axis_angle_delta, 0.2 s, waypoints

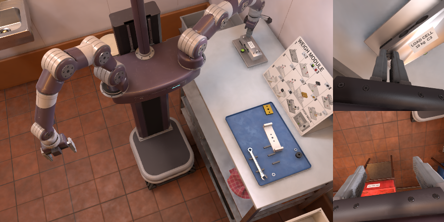R 237 -498 244, 0 0 -100, 0 100 0, 94. L -170 672 84, 0 -1 -100, 61 -79 1, 12. Base. Camera 909 -224 1496, -48 15 -87, 37 93 -4

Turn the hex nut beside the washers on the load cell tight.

right position: 0.0 0.0 0.0
left position: 0.0 0.0 0.0; rotation: 0.01 -0.01 -1.00 27.5; gripper: 0.0
base: 0.0 0.0 0.0
